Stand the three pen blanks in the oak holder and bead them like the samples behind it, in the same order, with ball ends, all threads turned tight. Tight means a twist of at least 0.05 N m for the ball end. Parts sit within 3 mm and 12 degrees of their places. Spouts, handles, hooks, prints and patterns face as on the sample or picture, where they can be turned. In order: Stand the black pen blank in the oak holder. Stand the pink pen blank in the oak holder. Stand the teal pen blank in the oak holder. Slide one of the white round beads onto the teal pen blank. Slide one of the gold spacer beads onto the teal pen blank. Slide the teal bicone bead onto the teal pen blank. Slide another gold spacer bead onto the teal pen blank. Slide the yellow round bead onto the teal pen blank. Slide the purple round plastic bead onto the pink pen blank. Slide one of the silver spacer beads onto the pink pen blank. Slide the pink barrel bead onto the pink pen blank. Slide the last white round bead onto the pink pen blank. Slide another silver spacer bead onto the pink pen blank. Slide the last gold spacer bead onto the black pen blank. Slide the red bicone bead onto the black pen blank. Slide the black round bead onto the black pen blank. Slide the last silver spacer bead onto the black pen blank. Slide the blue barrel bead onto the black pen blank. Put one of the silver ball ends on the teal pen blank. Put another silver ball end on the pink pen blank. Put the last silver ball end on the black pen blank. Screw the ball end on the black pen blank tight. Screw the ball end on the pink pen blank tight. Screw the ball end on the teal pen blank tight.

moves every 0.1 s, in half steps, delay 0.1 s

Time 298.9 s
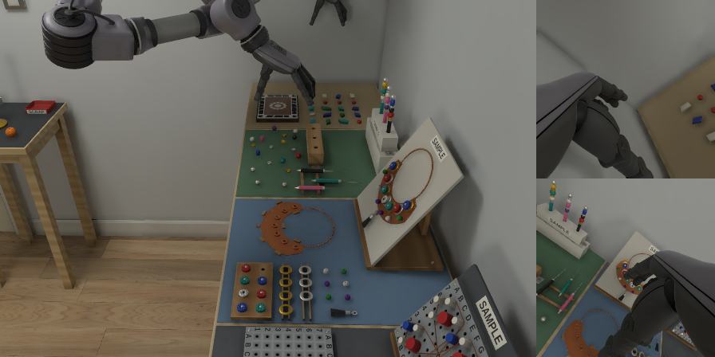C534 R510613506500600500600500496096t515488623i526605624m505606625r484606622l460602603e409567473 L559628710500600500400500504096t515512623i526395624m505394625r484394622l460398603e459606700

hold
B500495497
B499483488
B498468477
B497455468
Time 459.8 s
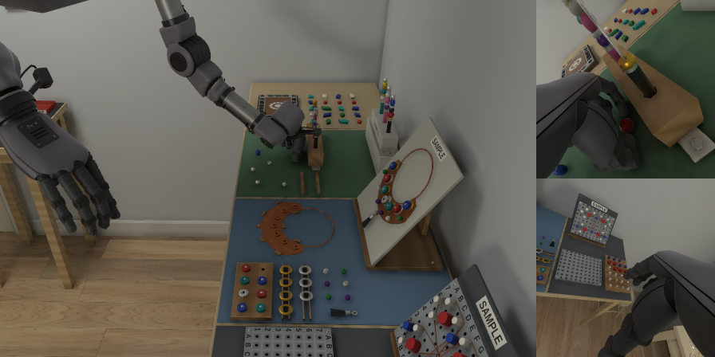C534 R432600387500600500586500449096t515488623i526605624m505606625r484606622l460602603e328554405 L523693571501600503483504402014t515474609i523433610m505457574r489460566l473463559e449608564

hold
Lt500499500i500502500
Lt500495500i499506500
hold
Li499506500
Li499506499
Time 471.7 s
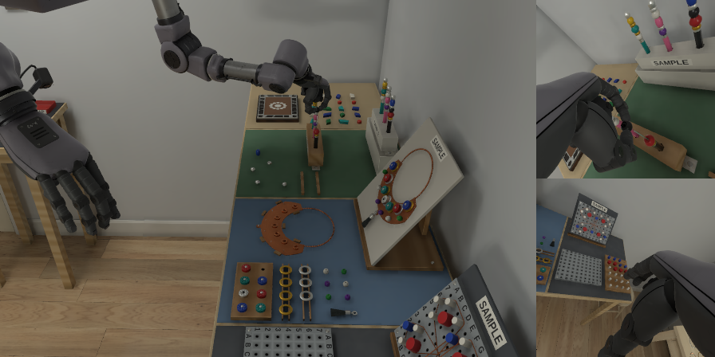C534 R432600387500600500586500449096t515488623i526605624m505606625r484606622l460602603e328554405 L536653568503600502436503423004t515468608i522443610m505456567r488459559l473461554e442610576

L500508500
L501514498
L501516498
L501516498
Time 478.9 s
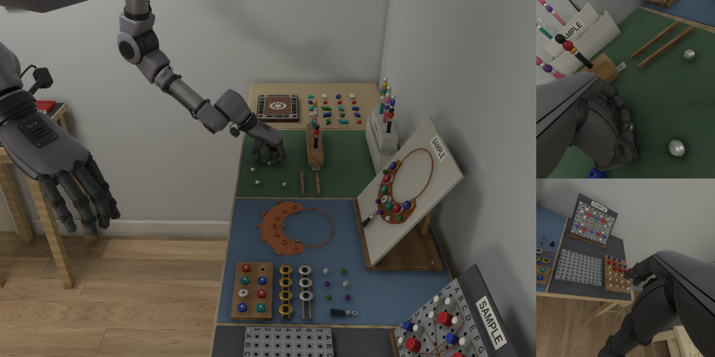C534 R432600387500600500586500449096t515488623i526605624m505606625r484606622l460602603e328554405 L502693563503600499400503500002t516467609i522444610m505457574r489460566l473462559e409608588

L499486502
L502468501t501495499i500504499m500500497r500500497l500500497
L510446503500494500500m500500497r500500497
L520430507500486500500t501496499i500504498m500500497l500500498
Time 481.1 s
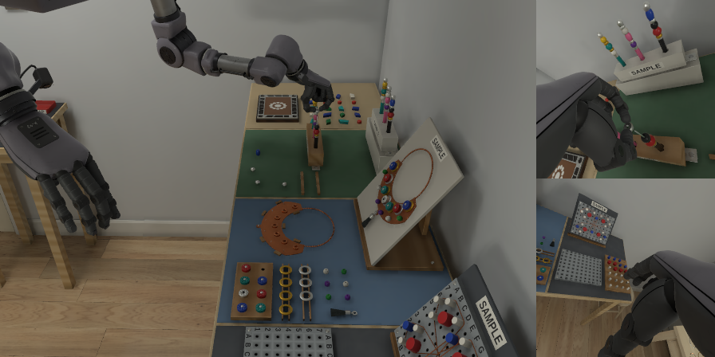C534 R432600387500600500586500449096t515488623i526605624m505606625r484606622l460602603e328554405 L537652568503600501413503450002t515467609i522444610m505456566r488459559l473461554e438609585

L501516498
L500514500
L500514500
L500516500
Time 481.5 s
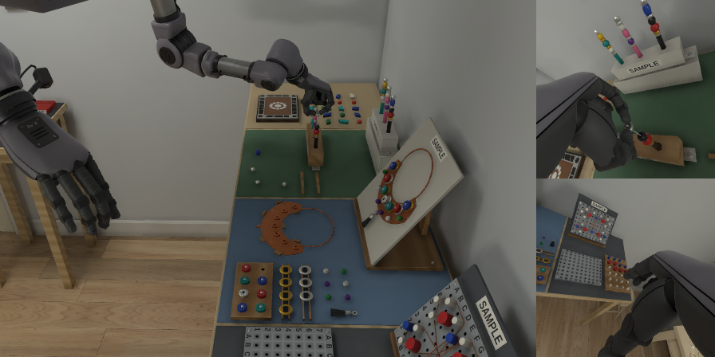C534 R432600387500600500586500449096t515488623i526605624m505606625r484606622l460602603e328554405 L537655568503600501413503450002t515467609i522444610m505456566r488459559l473461554e437609585

L500524500
L499530502
L500526500
L500518500
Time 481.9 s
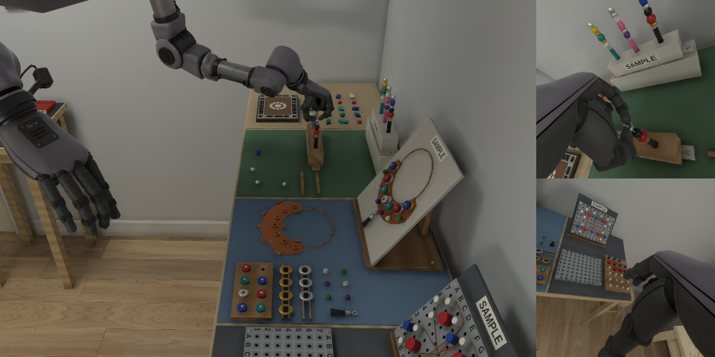C534 R432600387500600500586500449096t515488623i526605624m505606625r484606622l460602603e328554405 L537661568503600501413503450002t515467609i522444610m505456566r488459559l473461554e437610584

L500510500
hold
hold
hold
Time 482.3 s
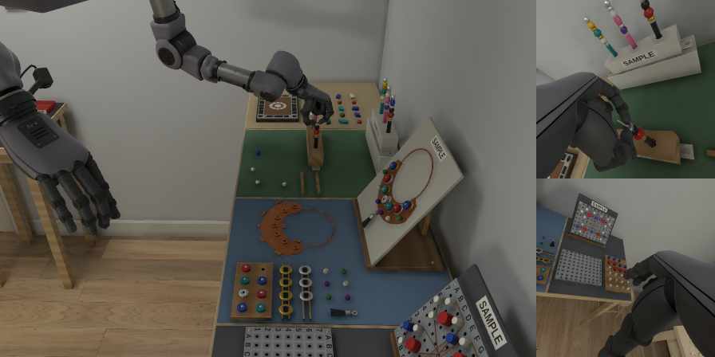C534 R432600387500600500586500449096t515488623i526605624m505606625r484606622l460602603e328554405 L537663568503600501413503450002t515467609i522444610m505456566r488459559l473461554e437610583

hold
hold
L498502499
hold
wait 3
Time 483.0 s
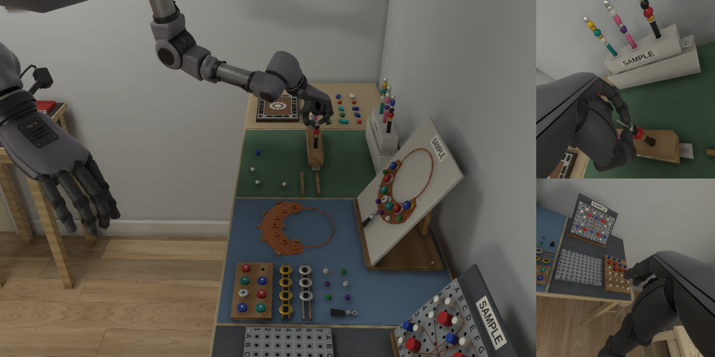C534 R432600387500600500586500449096t515488623i526605624m505606625r484606622l460602603e328554405 L537663568503600501413503450002t515467609i522445610m505456566r488459559l473461554e437610583

Li500503499
Lt500499499i500501499
Lt500501500i500499500
hold
Lt500501500i500499500
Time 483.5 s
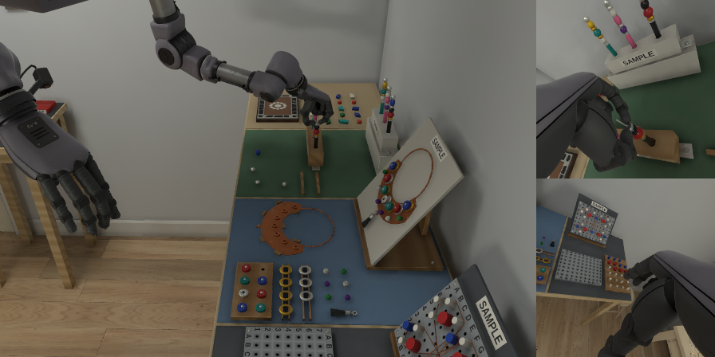C534 R432600387500600500586500449096t515488623i526605624m505606625r484606622l460602603e328554405 L537663568503600501413503450003t515468608i522444610m505456566r488459559l473461554e437610583

Lt500502500i500499500
Lt500503500i500497500
Lt500506500i501493500m500500502r500500501l500500501
Lt500504500i501493500m500501504r500501504l500501503
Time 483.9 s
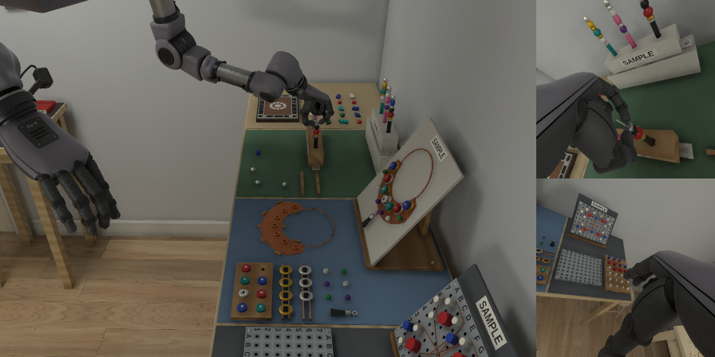C534 R432600387500600500586500449096t515488623i526605624m505606625r484606622l460602603e328554405 L537663568503600501413503450006t515470608i522442610m505456566r488459559l473461554e437610583

Lt500501500m500501505r500501505l500501504
Lm500501505r500501505l500501504
hold
L500498500m500500502
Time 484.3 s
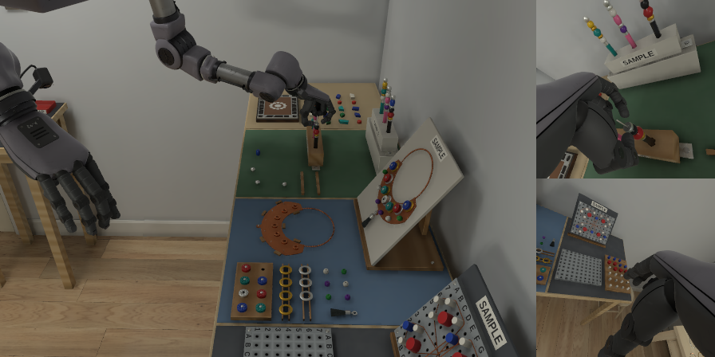C534 R432600387500600500586500449096t515488623i526605624m505606625r484606622l460602603e328554405 L537663568503600501413503450011t515473608i522436610m505457572r489460564l473462558e437610583

Lr500500501l500500501
hold
L500488500m500500501
L499472502
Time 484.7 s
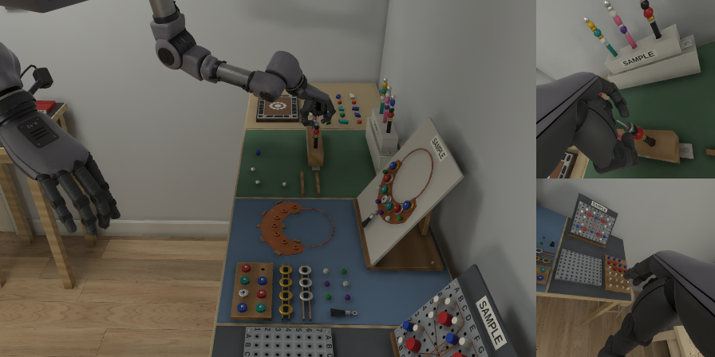C534 R432600387500600500586500449096t515488623i526605624m505606625r484606622l460602603e328554405 L537663568503600501413503450011t515472608i522435610m505457574r489460566l473462559e437610583

L492460504500504500500
L481454504500508500500
L462472507500512500500
L446496512500516500500
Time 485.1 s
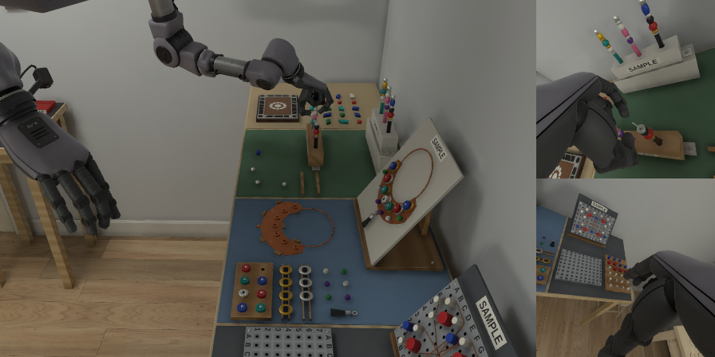C534 R432600387500600500586500449096t515488623i526605624m505606625r484606622l460602603e328554405 L534654568504600501412503453011t515472608i522435610m505457574r489460566l473462559e435609587

L427524515500522500500
L418544517500528500500
L416558516499528502500
L419566515499526502500
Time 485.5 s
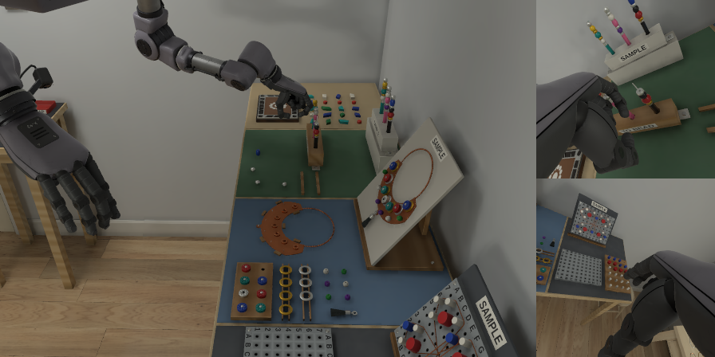C534 R432600387500600500586500449096t515488623i526605624m505606625r484606622l460602603e328554405 L518660572504600501405504470011t515472608i522435610m505457574r489460566l473462559e420607596

L422570515500518500500
L422570515500512500500
L430566512
L444558510
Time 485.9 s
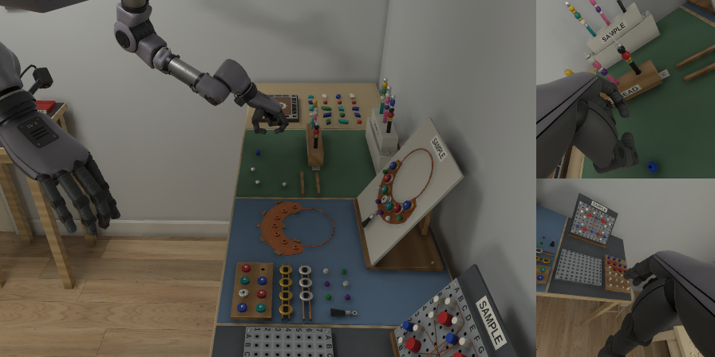C534 R432600387500600500586500449096t515488623i526605624m505606625r484606622l460602603e328554405 L501675575503600500402503482011t515472608i522435610m505457574r489460566l473462559e405603601

L459542508
L474528506
L489512504
L497504500
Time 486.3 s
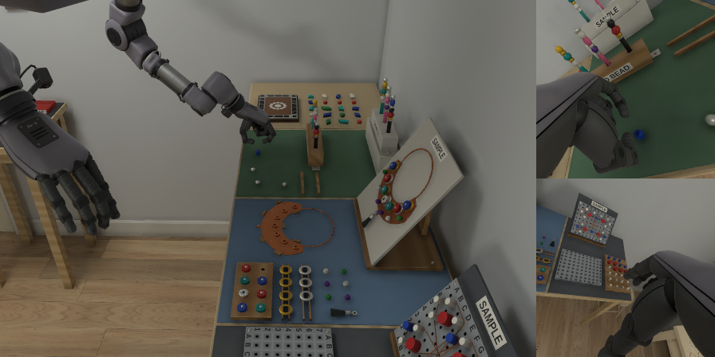C534 R432600387500600500586500449096t515488623i526605624m505606625r484606622l460602603e328554405 L493683576503600500402503482011t515472608i522435610m505457574r489460566l473462559e399601600

hold
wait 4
L502498501
hold
hold
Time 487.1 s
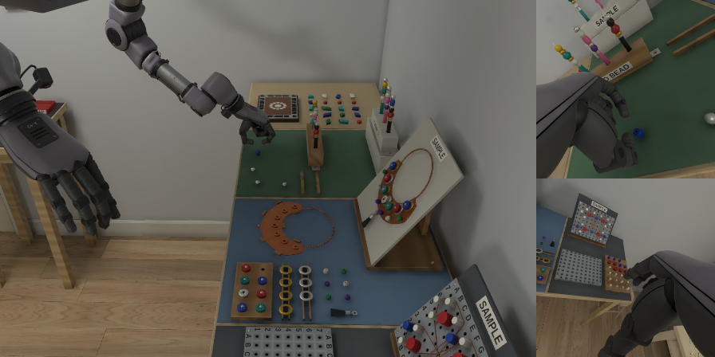C534 R432600387500600500586500449096t515488623i526605624m505606625r484606622l460602603e328554405 L493684576503600500402503482011t515472608i522435610m505457574r489460566l473462559e399601600

hold
L500512500
L500526500
L501536498
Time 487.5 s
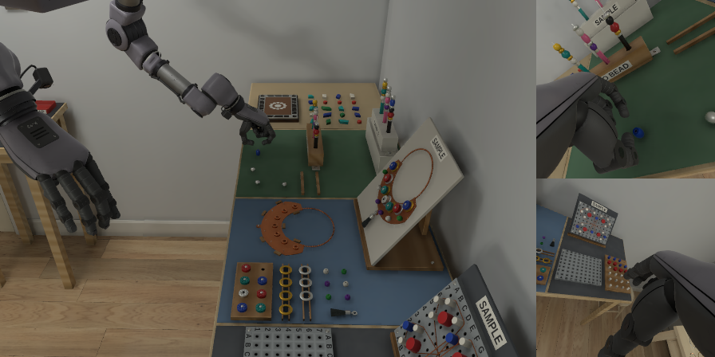C534 R432600387500600500586500449096t515488623i526605624m505606625r484606622l460602603e328554405 L493685577503600500402503482011t515472608i522435610m505457574r489460566l473462559e399602600

L501540498
L500532500
L500522500
L500510500
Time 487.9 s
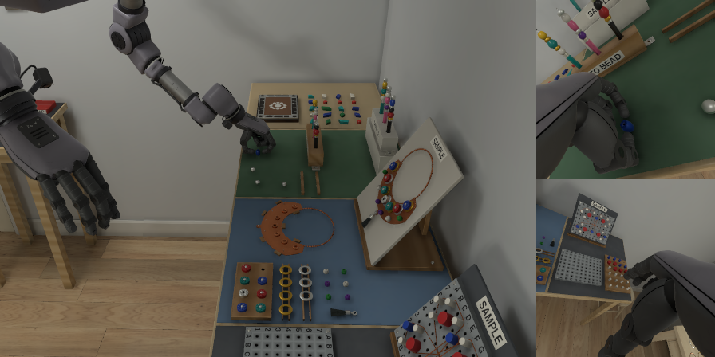C534 R432600387500600500586500449096t515488623i526605624m505606625r484606622l460602603e328554405 L493693576503600500402503482011t515472608i522435610m505457574r489460566l473462559e402603597

hold
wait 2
Lt500498500i500502500
Lt500495500i499505500
hold
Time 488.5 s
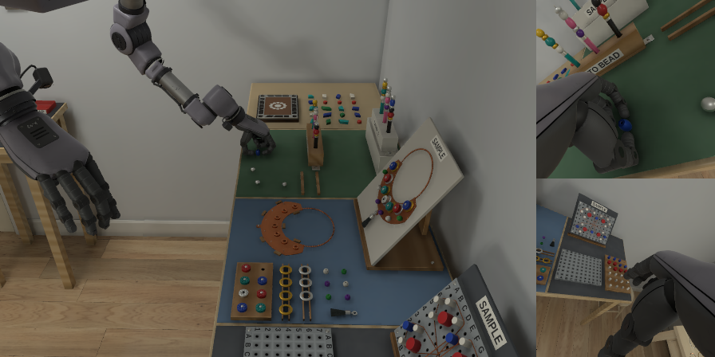C534 R432600387500600500586500449096t515488623i526605624m505606625r484606622l460602603e328554405 L493694576503600500402503482010t515472608i522436610m505457574r489460566l473462559e403604597

Li499505500
Lt500498500i499505500
Lt500498500i499505500
Lt501500499i500501498m500500499
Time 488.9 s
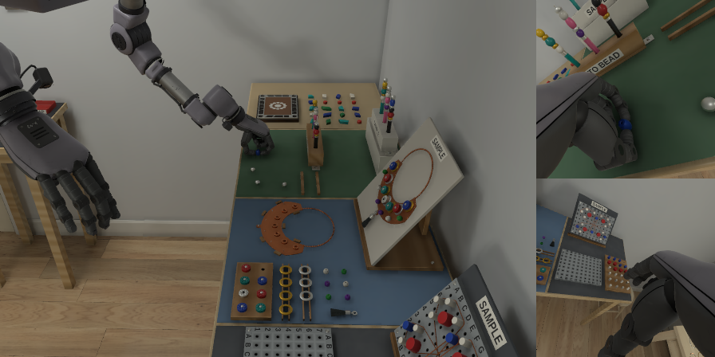C534 R432600387500600500586500449096t515488623i526605624m505606625r484606622l460602603e328554405 L493694576503600500402503482003t515468609i522442610m505457574r489460566l473462559e403604597

Lt501499498i500502497m500500497r500500497l500500498
L500498500t501498498
L500486500t500496499i499504499m500500497r500500497l500500497
L500470500m500500497r500500497
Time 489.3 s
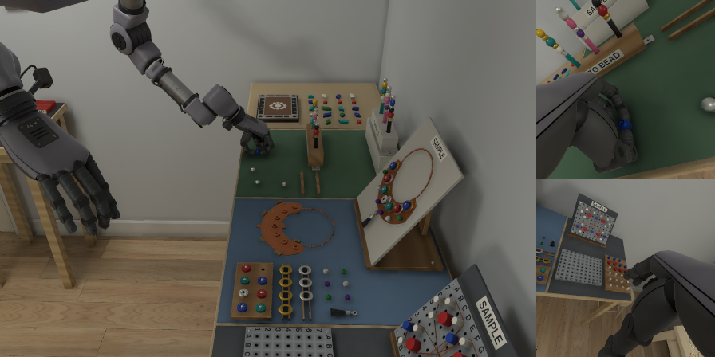C534 R432600387500600500586500449096t515488623i526605624m505606625r484606622l460602603e328554405 L493693576503600500402503482003t516468608i522443608m505457572r489460563l473462558e403604597

L507444498500494500500m500500497r500500497l500500498
L518422497500488500500m500500497l500500498
L535418493500482500500r500499498
L550420490500478500500
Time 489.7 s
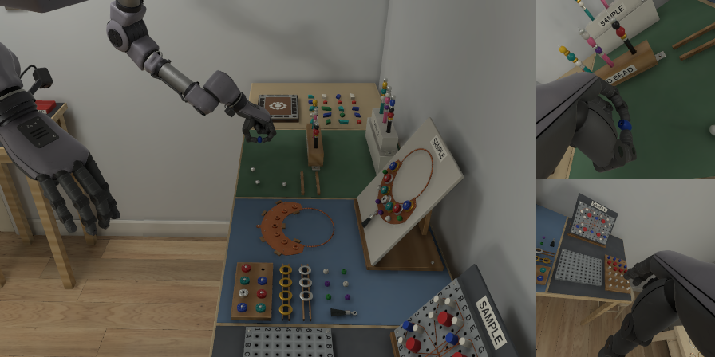C534 R432600387500600500586500449096t515488623i526605624m505606625r484606622l460602603e328554405 L496680576503600500403503476002t515468608i522443609m505457568r489460560l473462555e400602599

L564428486500474500500m500499499r500499499l500499499
L573436485500472500500
L579444483502472501500
L584450484503472500500
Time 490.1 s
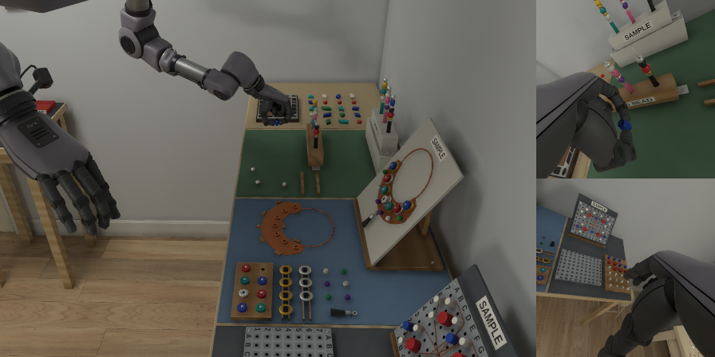C534 R432600387500600500586500449096t515488623i526605624m505606625r484606622l460602603e328554405 L508666573503600500409503460003t515468608i522443609m505456567r488459559l473462554e409606596

L585456483501472498500
L584462482500474500500
L575470485500480500500
L563476488500486500500
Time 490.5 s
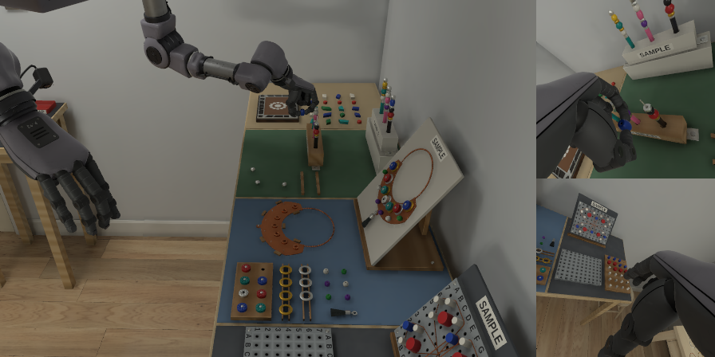C534 R432600387500600500586500449096t515488623i526605624m505606625r484606622l460602603e328554405 L528655569503600501420503440003t515468608i522443609m505456567r488459559l473461554e428610586

L542486491502492501500
L526492494501496498500
L511496499501498498500
hold
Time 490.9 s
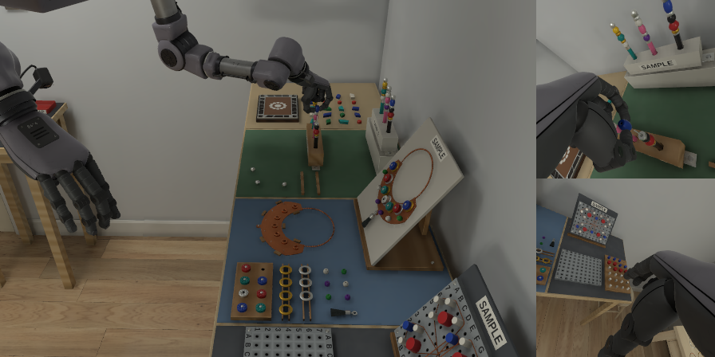C534 R432600387500600500586500449096t515488623i526605624m505606625r484606622l460602603e328554405 L537652567503600501424503436003t515468608i522443609m505456567r488459559l473461554e439610581

hold
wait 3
L498502499
hold
hold
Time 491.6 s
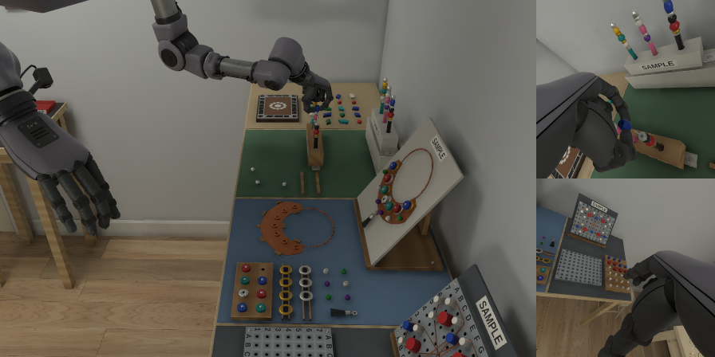C534 R432600387500600500586500449096t515488623i526605624m505606625r484606622l460602603e328554405 L536653568503600502424503435003t515468608i522443609m505456567r488459559l473461554e439610580

hold
L501508498
L501516498
L501516498
L500516500
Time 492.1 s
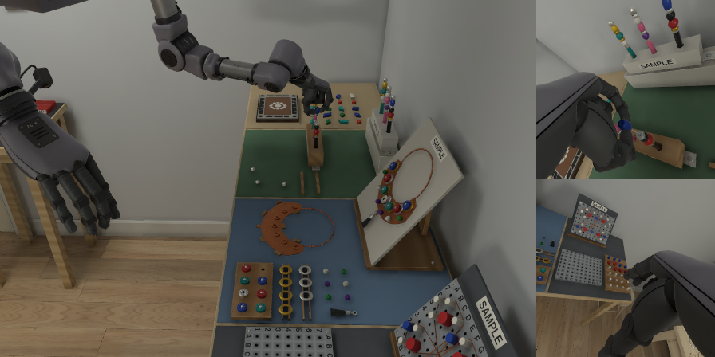C534 R432600387500600500586500449096t515488623i526605624m505606625r484606622l460602603e328554405 L537654567503600502424503435003t515468608i522443609m505456567r488459559l473461554e439610580

L500520500
L500524500
L500524500
L500520500
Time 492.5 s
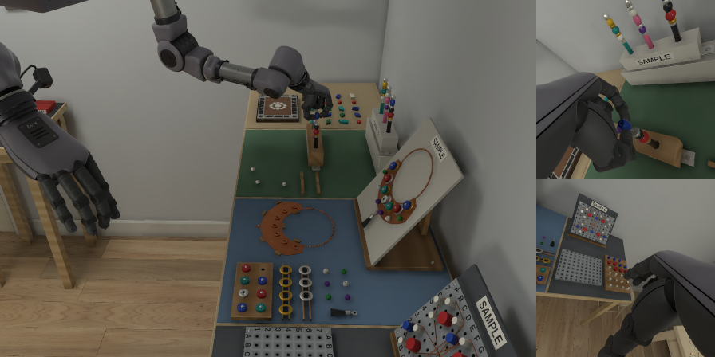C534 R432600387500600500586500449096t515488623i526605624m505606625r484606622l460602603e328554405 L537659567503600502424503435003t515468608i522443609m505456567r488459559l473461554e439610579

L500512500
L500504500
hold
hold
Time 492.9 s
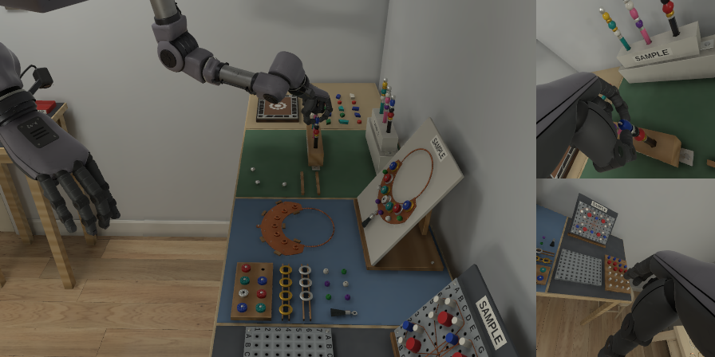C534 R432600387500600500586500449096t515488623i526605624m505606625r484606622l460602603e328554405 L537662567503600502424503435003t515468608i522443609m505456567r488459559l473461554e439610579

Lt501498499i500501499
Lt501500500i500501500
Lt500501500i500499500
hold
Lt500501500i500499500
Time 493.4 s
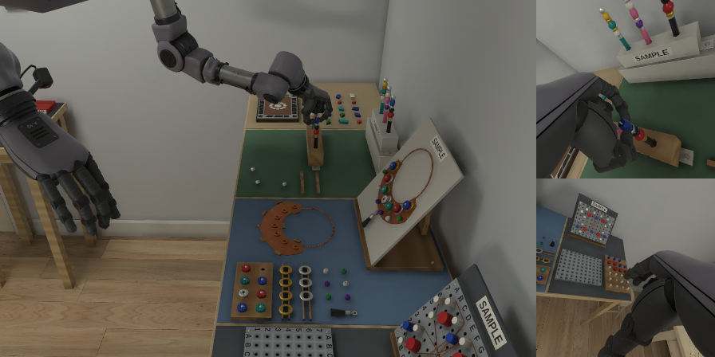C534 R432600387500600500586500449096t515488623i526605624m505606625r484606622l460602603e328554405 L537662567503600502424503435005t515469608i522442610m505456567r488459559l473461554e439610579

Lt500502500i500499500
Lt500506500i501494500
Lt500504500m500501504r500501503l500501503
Lt500502500m500501505r500501505l500501504
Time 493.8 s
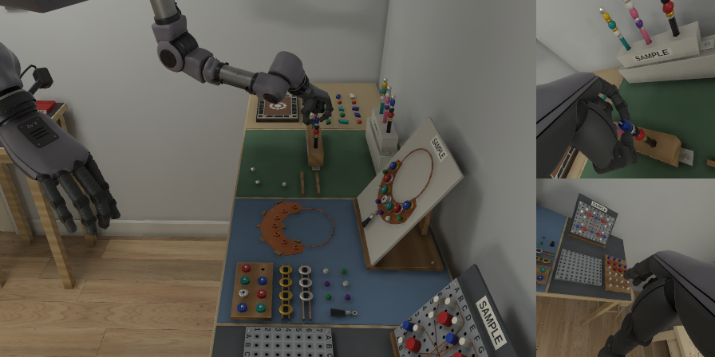C534 R432600387500600500586500449096t515488623i526605624m505606625r484606622l460602603e328554405 L537662567503600502424503435010t515472608i522439610m505456567r488459559l473461554e439610579

Lt500499500i500498500m500500506r500501505l500501504
Lr500500504l500500503
hold
Lm500500501
L500498500
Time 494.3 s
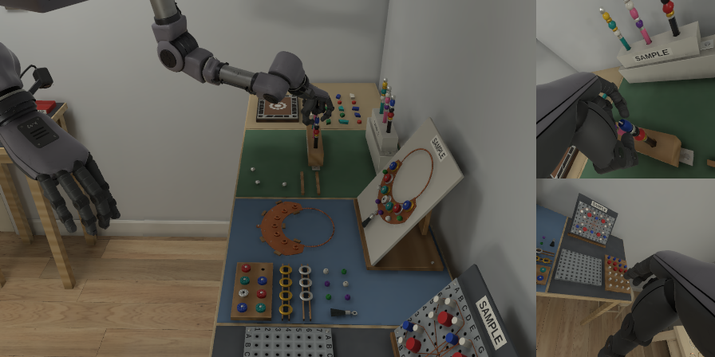C534 R432600387500600500586500449096t515488623i526605624m505606625r484606622l460602603e328554405 L537662567503600502424503435011t515472608i522435610m505456573r489460566l473462559e439610579

L500490500
L500478500500502500500
L490468497500506500500
L471462491500510500500
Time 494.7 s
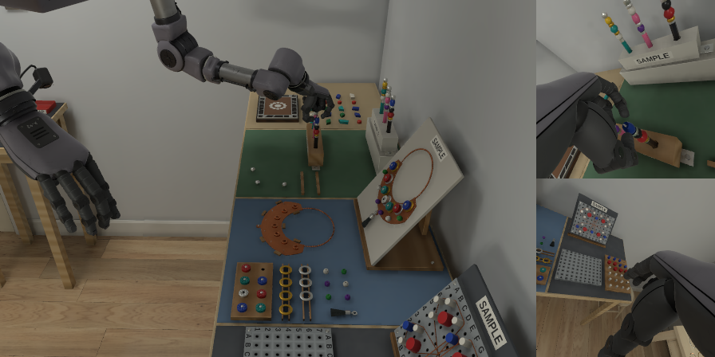C534 R432600387500600500586500449096t515488623i526605624m505606625r484606622l460602603e328554405 L537659567503600502423503436011t515472608i522435610m505456574r489460566l473462559e439610579

L446470483499520502500
L423482477499530502500
L413498473500534500500
L411510472500536500500
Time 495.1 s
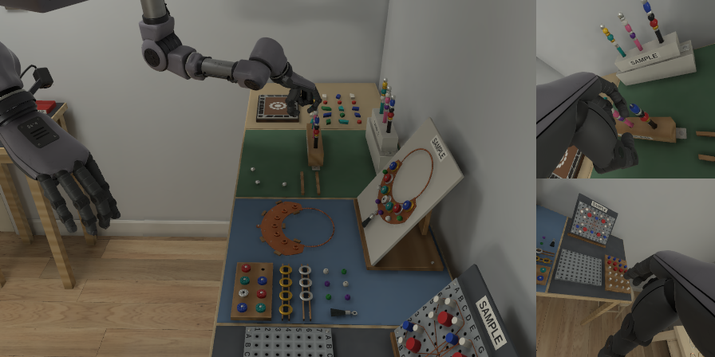C534 R432600387500600500586500449096t515488623i526605624m505606625r484606622l460602603e328554405 L523653563503600501413503451011t515472608i522435610m505456574r489460566l473462559e427611582

L420520474500538500500
L426528476500538500500
L430536478499536502500
L430546478497538500500
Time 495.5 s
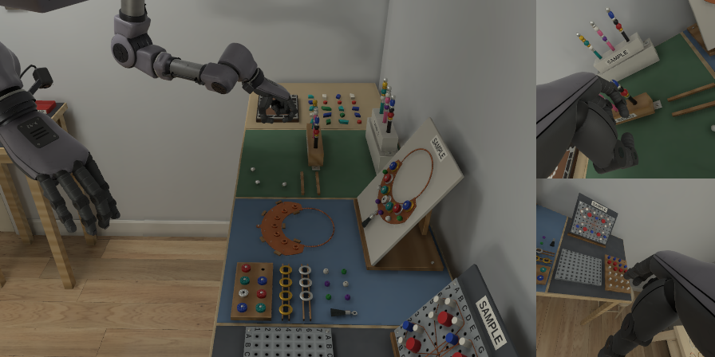C534 R432600387500600500586500449096t515488623i526605624m505606625r484606622l460602603e328554405 L506657558503600501403503477011t515472608i522435610m505456574r489460566l473462559e407608582

L436558480498538499500
L442572482500536500500
L455578485499532502500
L469576490497526500500
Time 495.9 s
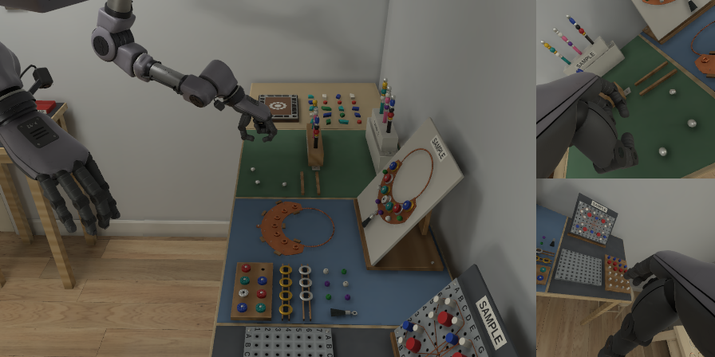C534 R432600387500600500586500449096t515488623i526605624m505606625r484606622l460602603e328554405 L494669554503600500400503501011t515472608i522435610m505456574r489460566l473462559e394604583

L485564496498520499500
L494546498500512500500
L498524499
L500510500
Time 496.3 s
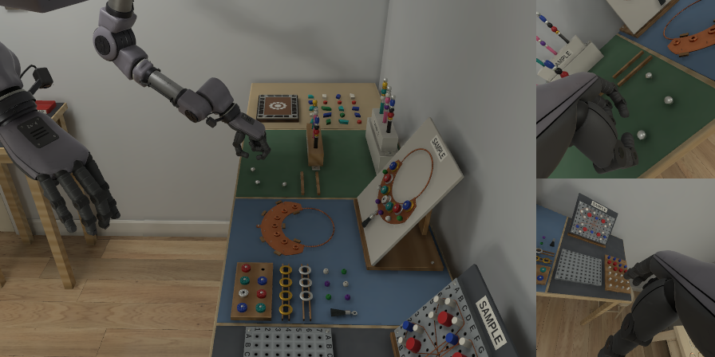C534 R432600387500600500586500449096t515488623i526605624m505606625r484606622l460602603e328554405 L489682552503600499401503516011t515472608i522435610m505456574r489460566l473462559e394604584

hold
hold
hold
L500512500
L500526500
